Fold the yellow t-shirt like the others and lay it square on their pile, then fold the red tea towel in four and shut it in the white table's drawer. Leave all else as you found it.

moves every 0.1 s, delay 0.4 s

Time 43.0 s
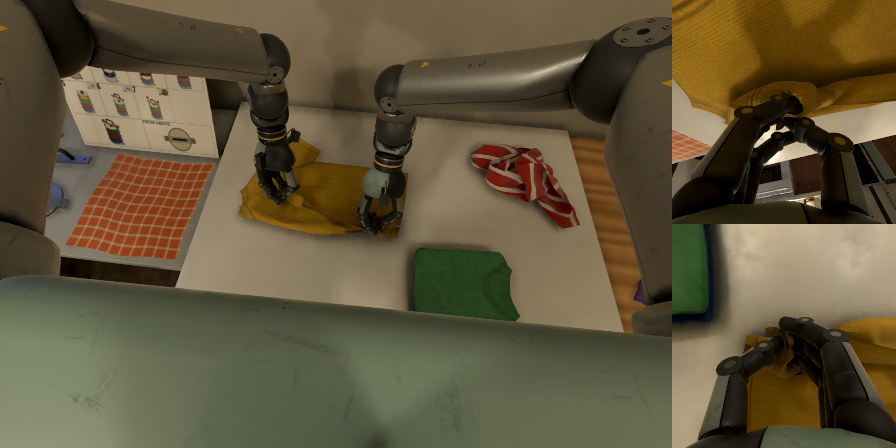C565 R525657326495589454400500509003t500492642i523504644m500513647r477506644e578552318 L466654346498594467586485452000t500508641i523511640m500493649r477514639e420546329 E506564

R499488486507500499500 L497482478506491502500
R499490485507500499500 L497484478506491502500e486487492
R499492484508500499500 L497486478506490501500e487483491
R500493483508500499500 L497488477505489501500e486488491
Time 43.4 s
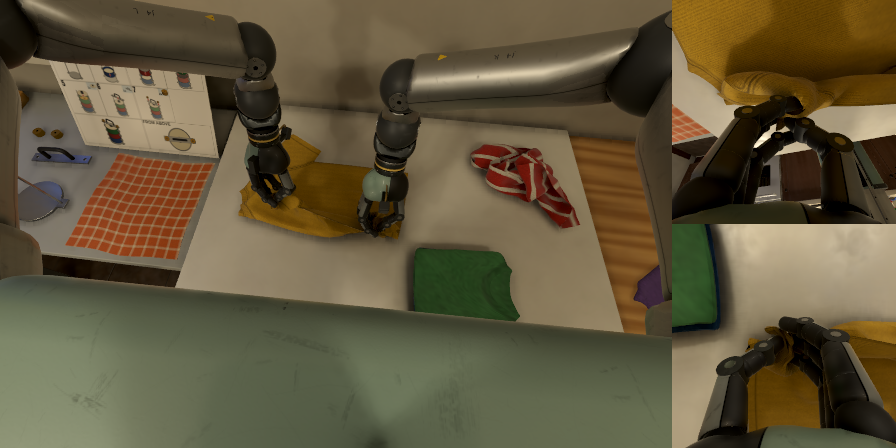C565 R524651322496593463400500510003t500492642i523504644m500513647r477506644e585548316 L465645339498596474591491460000t500508641i523512640m500493649r477514639e410541325 E506564

R499494481508500499500 L496489475505489501500e486494491
R499495481508500499500 L497489476506489501500
R499497481508500499500 L497493478505489501500
R499499482508501499500e499497501 L497497480504489501500
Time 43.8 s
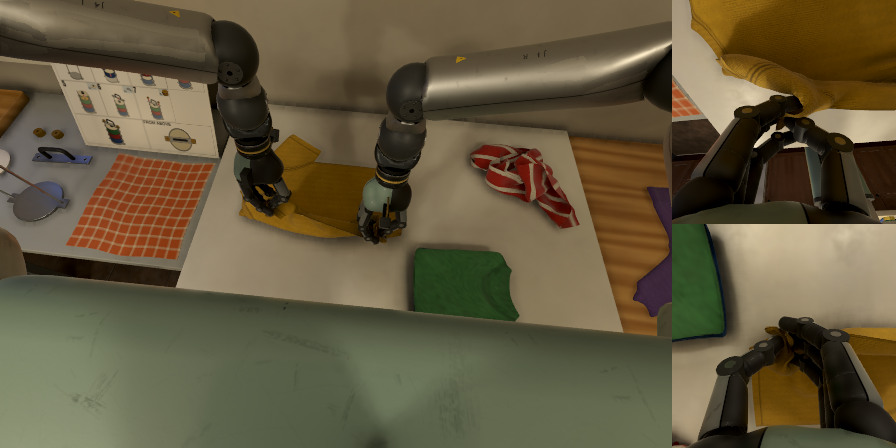C565 R524647317497597474400500510003t500492642i523504644m500513647r477506644e590545315 L464638330499599483596496473000t500508641i523512640m500493649r477514639e402535321 E506564

R500503482506500499500e497499502 L497500481504491501500
R500506482504500499500 L497503482503492501500
R500510482504500499500t500508497 L497506482503493500500
R500513483504500500500 L497508484503493500500
